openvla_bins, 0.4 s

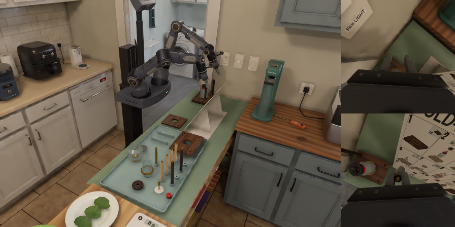R 286 -216 1825, 35 80 48, 1 51 -86, 15. L 404 -342 1970, 46 74 49, 9 51 -86, 36. Base. Camera 1817, 2 -86 -51

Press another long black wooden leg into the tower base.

145 124 186 128 128 127 1 137 129 110 128 173 162 83 128 128 128
